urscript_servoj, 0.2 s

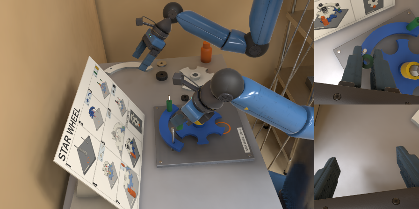R joints 17 -2 118 20 -81 152, 531 -277 967, 62 16 -77, 24 -97 0, 89. L joints -4 -14 138 21 -91 151, 418 111 1006, 47 -39 -79, -64 -77 0, 18. Torso joints 732. Base. Camera 473 755 1611, 0 -76 -65, -100 5 -7
servoj([0.3002, -0.0338, 2.0570, 0.3445, -1.4112, 2.6536]) # right
rq_move(14) # right
servoj([-0.0722, -0.2406, 2.4039, 0.3678, -1.5963, 2.6329]) # left
rq_move(206) # left
set_torso([0.732])
set_base([0.000, 0.000, 0.0000])

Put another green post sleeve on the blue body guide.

servoj([-0.0825, -0.2309, 2.3956, 0.3622, -1.5946, 2.6412]) # left
rq_move(255) # left
set_base([0.000, 0.000, 0.0001])
